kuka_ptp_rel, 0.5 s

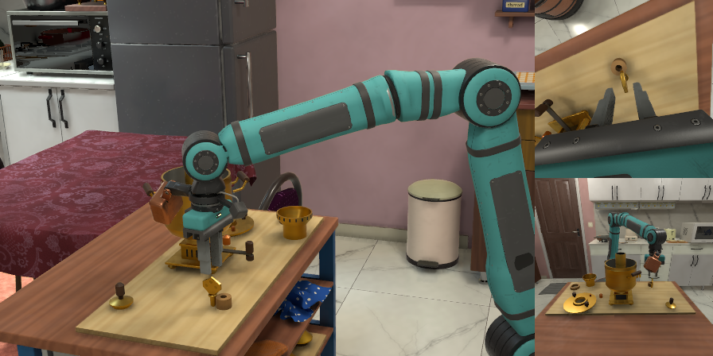R joints -8 8 96 0 76 36, 730 91 105, 0 0 -100, 47 89 0, 30. Camera 589 1465 722, 2 -95 -31, -100 -1 -3

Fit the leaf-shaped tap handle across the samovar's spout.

PTP_REL {A1 0.08, A2 0.19, A3 0.75, A4 0.00, A5 -0.93, A6 -0.07}
